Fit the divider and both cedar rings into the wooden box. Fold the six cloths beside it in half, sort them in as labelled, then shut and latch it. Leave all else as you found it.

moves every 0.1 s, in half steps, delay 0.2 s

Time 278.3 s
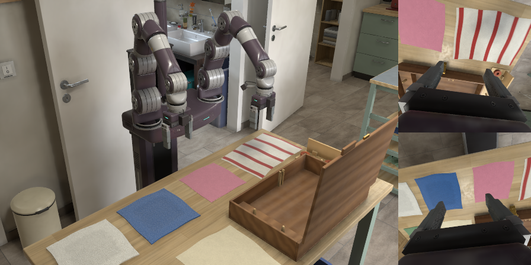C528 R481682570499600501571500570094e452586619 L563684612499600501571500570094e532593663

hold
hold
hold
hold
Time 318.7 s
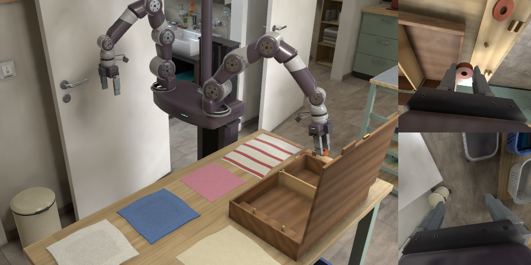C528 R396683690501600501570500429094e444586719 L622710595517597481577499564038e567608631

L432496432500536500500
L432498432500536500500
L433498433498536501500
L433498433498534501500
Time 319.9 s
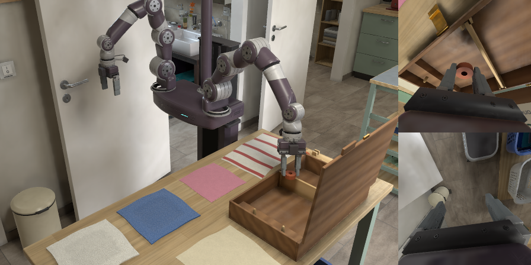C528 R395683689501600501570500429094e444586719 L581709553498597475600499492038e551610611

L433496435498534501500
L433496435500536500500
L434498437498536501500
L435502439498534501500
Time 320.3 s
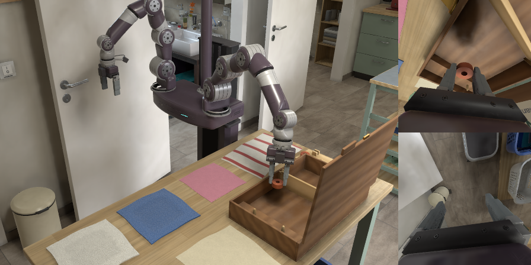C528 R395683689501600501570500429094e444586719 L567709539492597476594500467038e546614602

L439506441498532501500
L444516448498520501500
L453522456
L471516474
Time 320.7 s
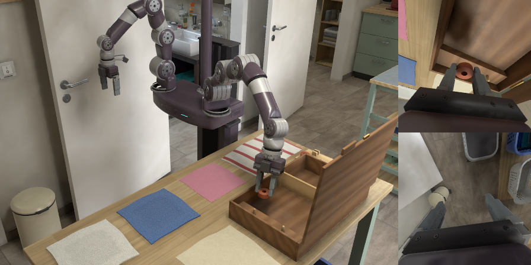C528 R395683689501600501570500429094e444586719 L554710526486597479584500445038e541622594

hold
hold
L502496504500500500500
hold
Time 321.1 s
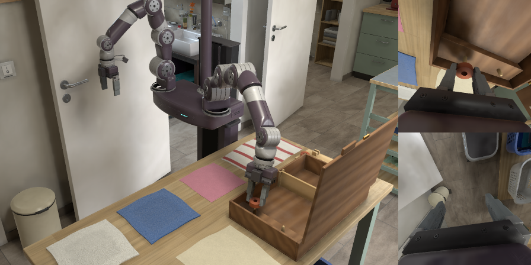C528 R395683689501600501570500429094e444586719 L548713521486597478583500444038e540625592

hold
hold
hold
L502498504
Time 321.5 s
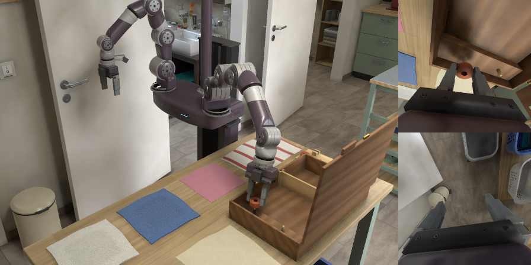C528 R395683689501600501570500429094e444586719 L548713521486597479583500444038e540625592

L503498505
hold
hold
hold
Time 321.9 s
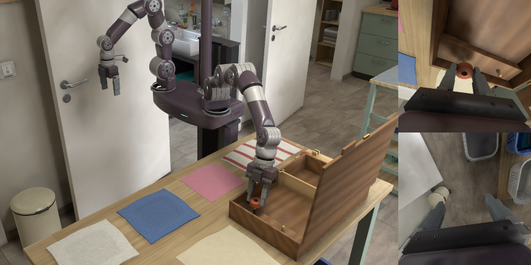C528 R395683689501600501570500429094e444586719 L549714521486597479583500444038e540625592

L499498503
L498504501
L497508499
L497508499
L497508499
L497508499
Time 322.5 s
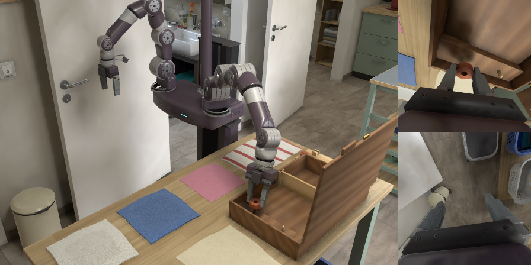C528 R395683689501600501570500429094e444586719 L549715521486597479583500444038e540626591

L498508501
L498508501
L499508503
L499508503
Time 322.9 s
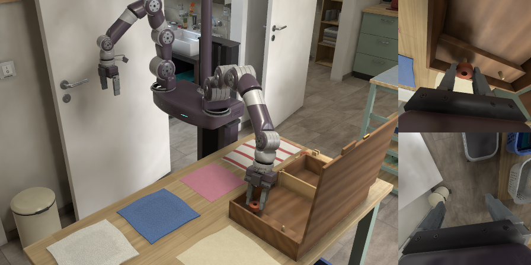C528 R395683689501600501570500429094e444586719 L548718520486597479583500444038e540628590

L500508504
L499506503
L499508503
L499508503
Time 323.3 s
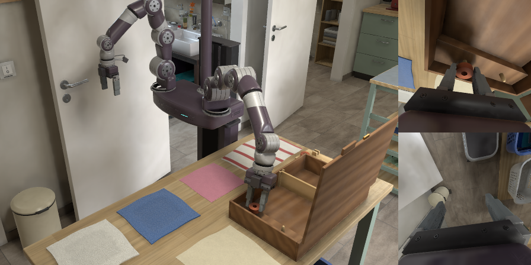C528 R395683689501600501570500429094e444586719 L548719520486597479583500444038e540629590

L498510501
L500508500
L498508501
L498508501
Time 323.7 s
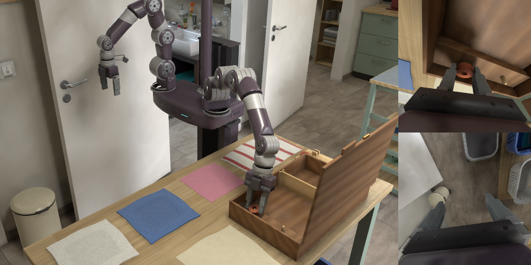C528 R395683689501600501570500429094e444586719 L548722520486597479583500444038e540630589

L499498503
hold
hold
hold
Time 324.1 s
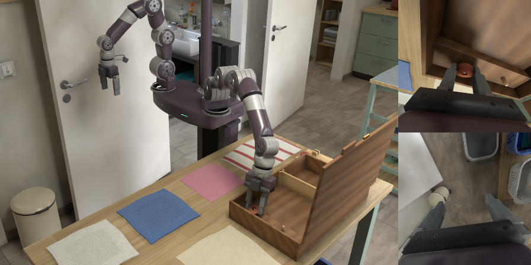C528 R395683689501600501570500429094e444586719 L548722520486597479583500444038e540630589

hold
hold
L500496500500500500508
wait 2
L498496501498500501508
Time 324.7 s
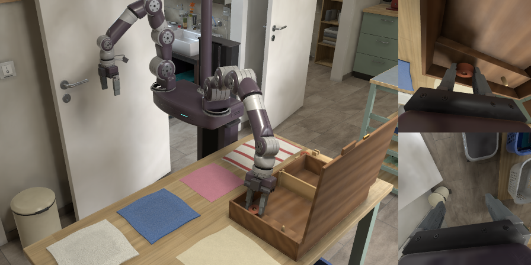C528 R395683689501600501570500429094e444586719 L548722520486597479583500444039e540630589

L497496499
L499498498
L499500498
L500504500
hold
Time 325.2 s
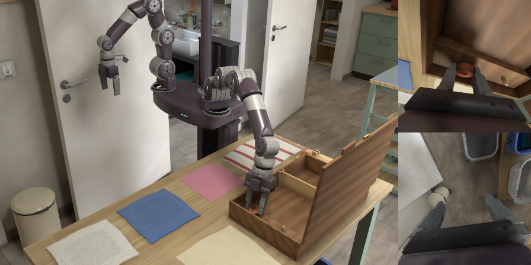C528 R395683689501600501570500429094e444586719 L548722520485597479583500444039e540631589

L501506502
L501508502
L501510502
L499506503
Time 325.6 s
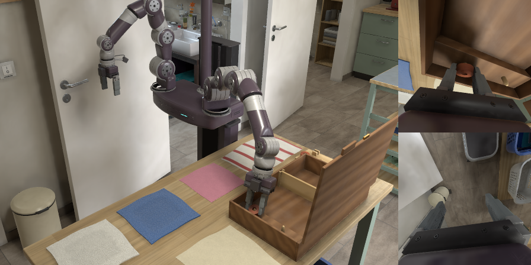C528 R395683690501600501570500429094e444586719 L548723520485597478583500444038e540631589

L499504503
L501504502
hold
hold
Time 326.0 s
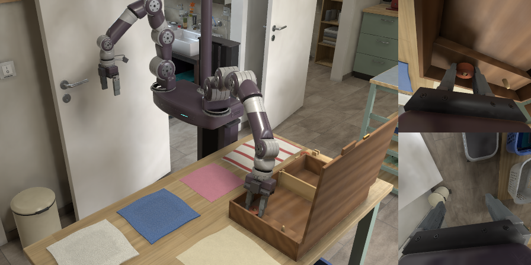C528 R395683689501600501570500429094e444586719 L548724520485597478583500444038e540632589

hold
L498498501
L498500501
hold
L499502503
L499502503
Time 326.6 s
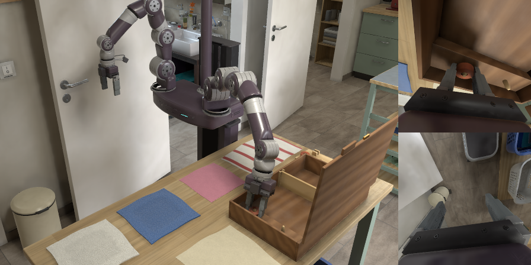C528 R395683689501600501570500429094e444586719 L548725520485597478583500444038e540632588

L499502503
L499502503
hold
L499498503
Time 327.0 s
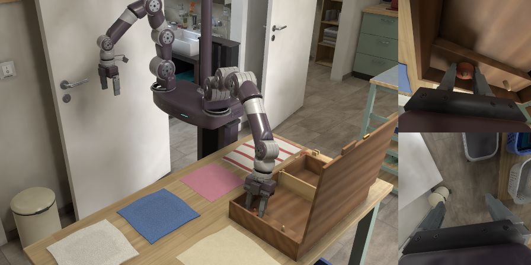C528 R395683690501600501570500429094e444586719 L548726520485596478583500444038e540633588

hold
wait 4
L498498501500500500514
hold
hold
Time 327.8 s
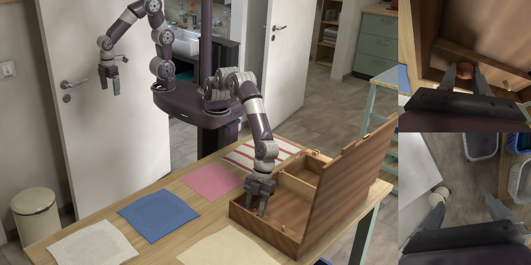C528 R395683689501600501570500429094e444586719 L548726520485597478583500444040e540633588

hold
L501486502
L502458504
L502434504500500500504
L501424506
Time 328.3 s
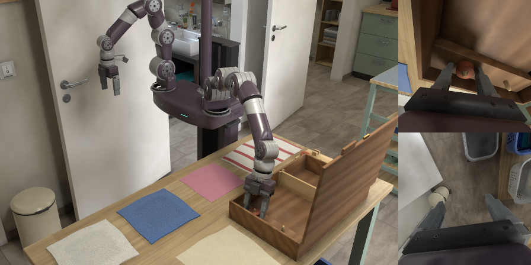C528 R395683689501600501570500429094e444586719 L548724520485597479583500444052e540630589

L500436504
L502464504
L501488502
hold
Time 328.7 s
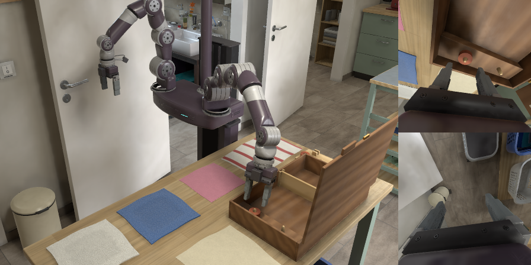C528 R395683690501600501570500429094e444586719 L548711520485597478583500444056e539624592

hold
hold
hold
hold
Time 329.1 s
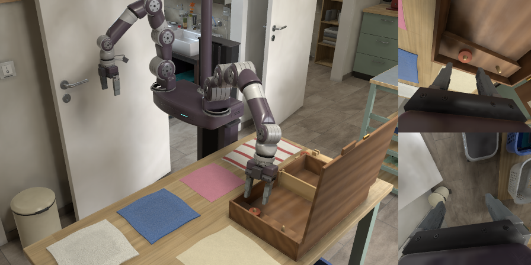C528 R395683689501600501570500429094e444586719 L548710520485597479583500444056e539624592

hold
L523496531500486500500
L544496561500472500500
L556494575500466500500
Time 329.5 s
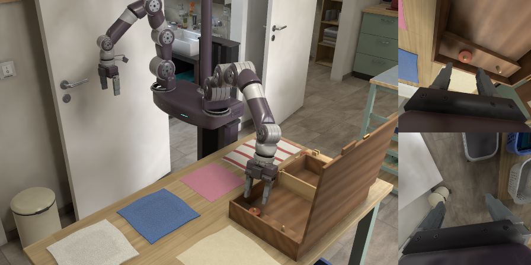C528 R395683689501600501570500429094e444586719 L550710522486597479585501447056e540623594

L554494576500466500500
L553496574500466500500
L553498574500464500500
L556498575502464499500
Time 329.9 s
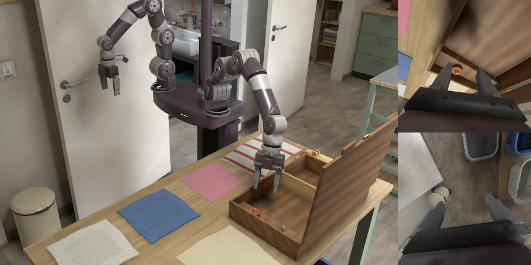C528 R395683690501600501570500429094e444586719 L562710539492596475596500473056e544613603

L556496575502466499500
L554496576502466499500
L554496576500464500500
L554496576500464500500
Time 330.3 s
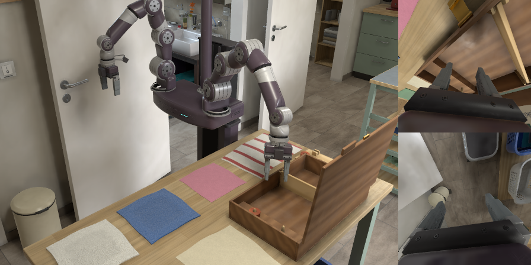C528 R395683689501600501570500429094e444586719 L573710552498597474600500495056e547608612

L554496576502464499500
L554498576502466499500
L554498576502466499500
L555496577502464499500
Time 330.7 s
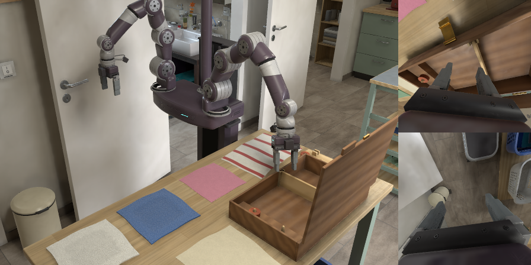C528 R395683690501600501570500429094e444586719 L584709568505596474598501520056e551604620

L555496577502464499500
L554498576502464499500
L554498576502464499500
L554496576500464500500
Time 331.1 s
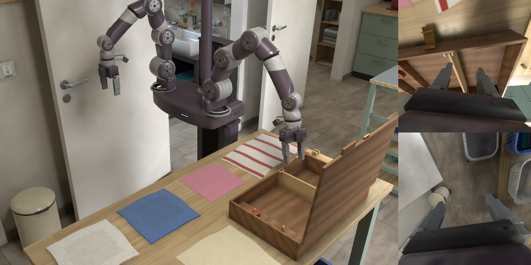C528 R395683690501600501570500429094e444586719 L595709583511597477590501544056e554602628

L555498577500464500500
L555498577502466499500
L552498577502466499503
L549500574501464497500
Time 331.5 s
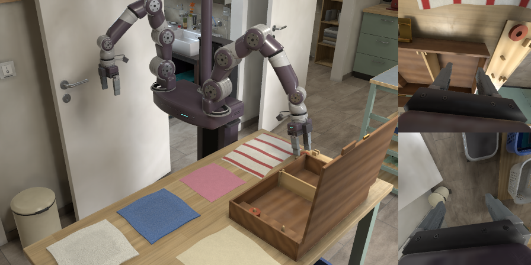C528 R396683690501600501570500429094e444586719 L607709599516597480576501566056e558601635

L543506572501466497500
L533516569502478499500
L522524565
L513532561
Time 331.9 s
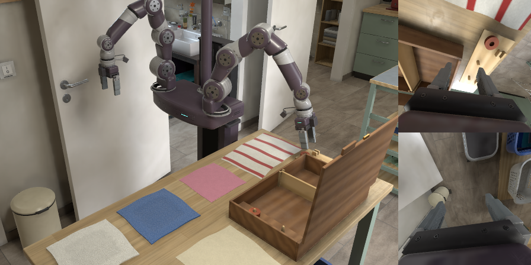C528 R396683690501600501570500429094e444586719 L616710614520597484560500580059e562602640

L509536558
L507538557
L505536554
L502522535
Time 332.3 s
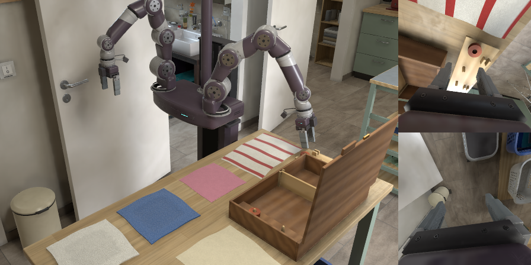C528 R396683690501600501570500429094e444586719 L618718626520597484559501581059e567606645

L498506514
hold
hold
hold
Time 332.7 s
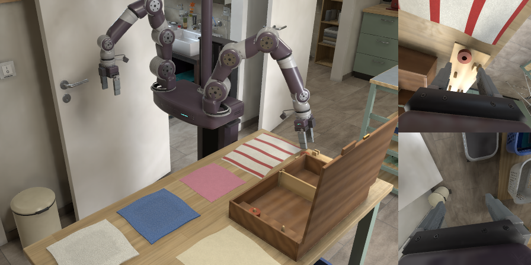C528 R396683690501600501570500429094e444586719 L619721630521597485559500581059e569608647

hold
L497500499
hold
hold
L497498499
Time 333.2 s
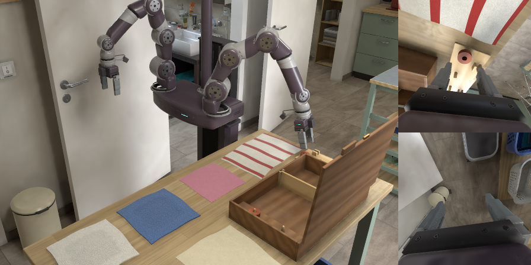C528 R396683690501600501570500429094e444586719 L618721630521597485559500581059e569608647

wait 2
L498500501500500500497
L498506501
L497510499
L497510499
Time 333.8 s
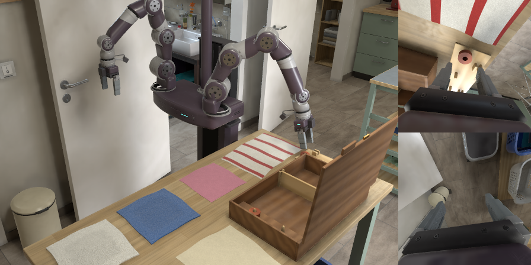C528 R396683690501600501570500429094e444586719 L618721630521597485559500581056e569608647

L498510501
L498510501
L498510501
L497510499500500500497
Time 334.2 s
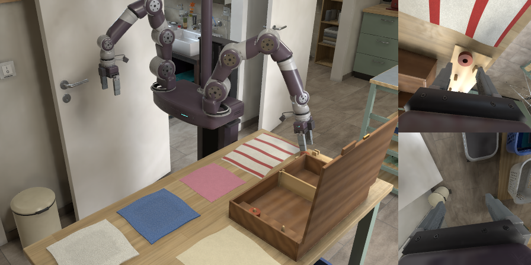C528 R396683690501600501570500429094e444586719 L618724630520597485559500581056e570610647

L497510499500500500497
L498508501
L498508501
L498510501
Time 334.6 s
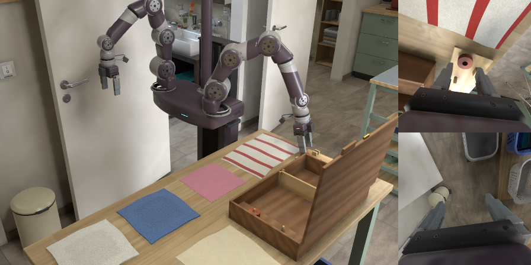C528 R396683690501600501570500429094e444586719 L618727630520597485559500581053e571612647

L497510499
L497510499
L496510502
L498510501
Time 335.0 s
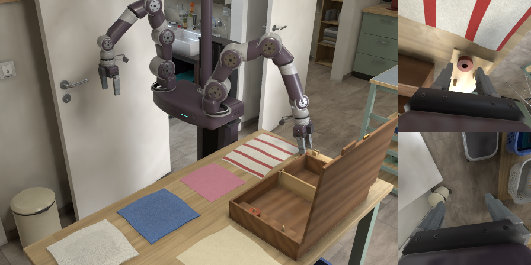C528 R396683690501600501570500429094e444586719 L618729630520597485559500581053e572614646

L498508501
L497510499
L498510501
L498510501
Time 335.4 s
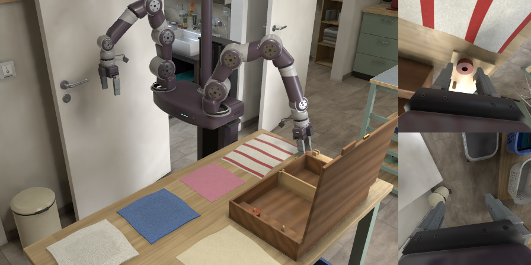C528 R396683690501600501570500429094e444586719 L618732630520597485559500581053e573615646

L498508501
hold
hold
hold
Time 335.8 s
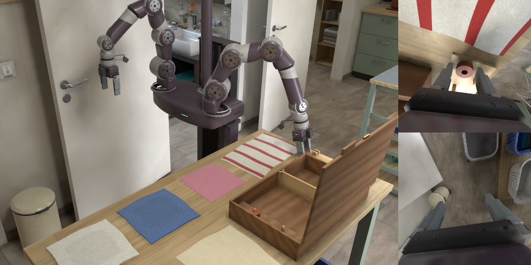C528 R396683690501600501570500429094e444586719 L618734630520597485559500581053e573617646

L498498501500500500460
L498498501500500500460
L498498501500500500460
L497498499500500500490
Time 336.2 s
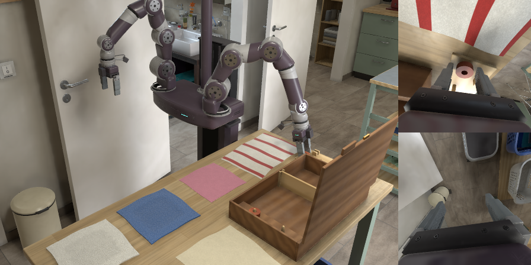C528 R396683690501600501570500429094e444586719 L618734630520597485559500581038e573617646

L497498499500500500490
L498498501500500500490
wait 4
R498498501 L499496498
R498488501e500488500 L499486498e504486498
R497472499e500472500 L498472501e504470498
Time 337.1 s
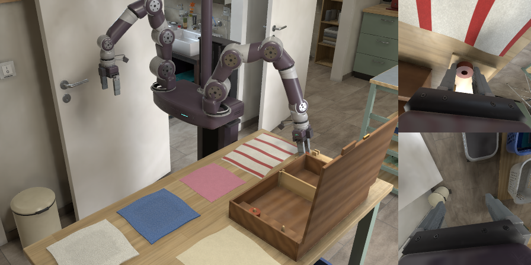C528 R396682690501600501570500429094e444586719 L618734630520597485559500581038e573617646

R497458499e500460500 L498456501e500456500
R498448501e504456503 L498446501e496448500
R498448501e504454503 L498446501e497448499
R498452501e500454500 L498450501e500452500
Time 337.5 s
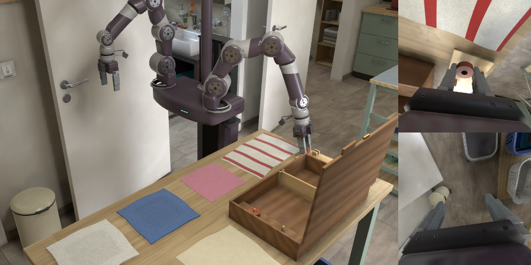C528 R396674690501600501570500429094e445579720 L618725630520597485559500581038e573609646

R498454501e500454500 L498452501e500454500
R498456501e500454500 L500454500e500456500
R498458501e499456498 L498456501e502456499
R498460501e497456499 L497458499e502458499
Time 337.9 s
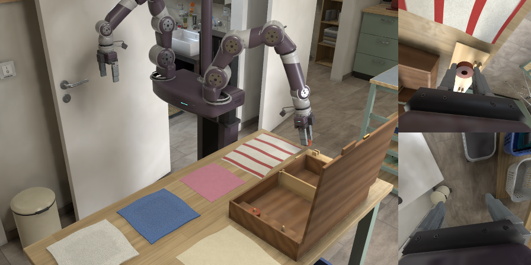C528 R396664690501600500570500429094e445569720 L618715630520597485559500581038e573599646

R496468500e494458496 L497466499e502466499
R496484500e494474496 L498482501e502482499
Le500494500
hold
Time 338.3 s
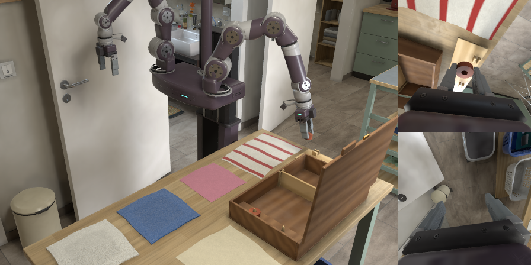C528 R395658690501600500570500429094e444561719 L618709630520597485559500581038e574592646

hold
hold
hold
B506501500
B517502499
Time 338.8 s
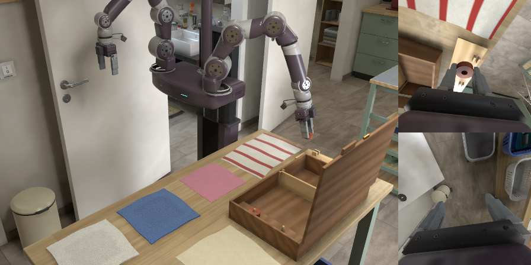C528 R395658690501600501570500429094e444561719 L618709630520597485559500581038e574592646

B532503499
L491498491501500497500 B545504499
B555505499
B560505498
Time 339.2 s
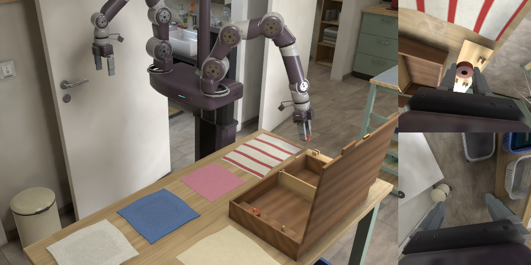C528 R389657682500600500570500429094e436562710 L611709621520597484559501581038e565592636

L498498501 B561506498
B558506498
B551505498
B541503498
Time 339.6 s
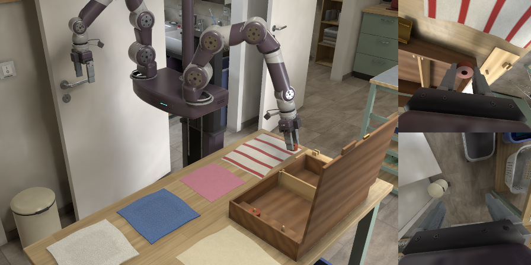C528 R371658661501600501570500428094e420561691 L593709600521597485560500580038e549592617

B528502499
B514501500
hold
hold
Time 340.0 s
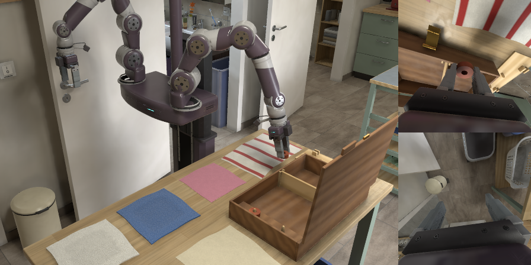C528 R362658651501600501570500428094e412561682 L583709589521597485560499580038e540592607

R504498504
hold
hold
hold
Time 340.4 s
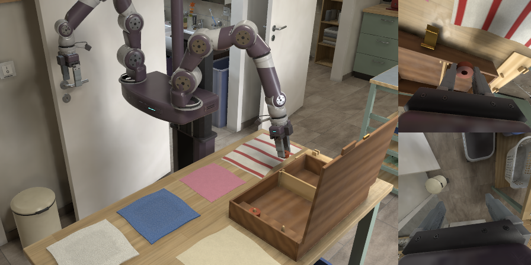C528 R364657653500600500570500428094e412561682 L585709591521597484560500580038e540592607

hold
hold
L494498471500514500500
L487498439500530500500
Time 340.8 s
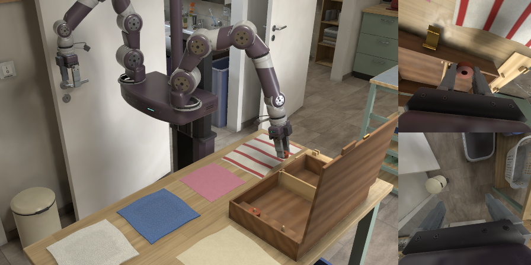C528 R363658653501600501570500428094e412561682 L584709590521597484560500580038e540592607

L484498425500536500500
L485498422500536500500
L486498424500536500500
L485498427497538499500
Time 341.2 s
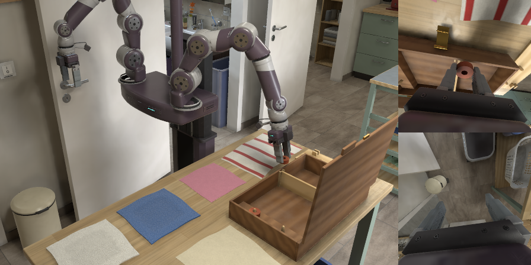C528 R363658653501600501570500428094e412561682 L582709577516597481577500564038e540593600

L485496427497538499500
L485496427498536501500
L484496425500536500500
L484498425500536500500
